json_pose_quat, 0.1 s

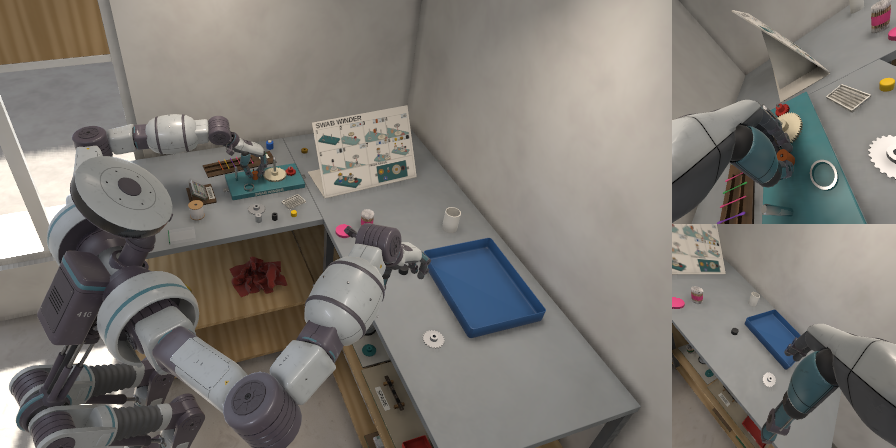R 661 -496 315, 0 0 -100, 100 0 0, 119, tips 21 -14 152, 30 130 154, 6 130 155. L 799 443 57, 2 0 -100, -99 16 -2, 13, tips 21 -41 152, 34 -74 154, 9 -76 154. Base. Camera -129 -1147 1387, 49 57 -66, 78 -63 4
{"right": {"position": [0.661, -0.496, 0.315], "rotation": [0.000, 0.707, 0.707, 0.000], "gripper": 0.119, "thumb": [0.021, -0.014, 0.152], "index": [0.030, 0.130, 0.154], "middle": [0.006, 0.130, 0.155]}, "left": {"position": [0.799, 0.443, 0.057], "rotation": [0.009, -0.649, 0.761, -0.007], "gripper": 0.013, "thumb": [0.021, -0.041, 0.152], "index": [0.034, -0.074, 0.154], "middle": [0.009, -0.076, 0.154]}, "base": [0.000, 0.000, 0.000]}

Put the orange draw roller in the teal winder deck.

{"left": {"position": [0.799, 0.443, 0.053], "rotation": [0.010, -0.649, 0.761, -0.007], "gripper": 0.000, "thumb": [0.022, -0.051, 0.149], "index": [0.032, -0.068, 0.153], "middle": [0.009, -0.070, 0.152]}}
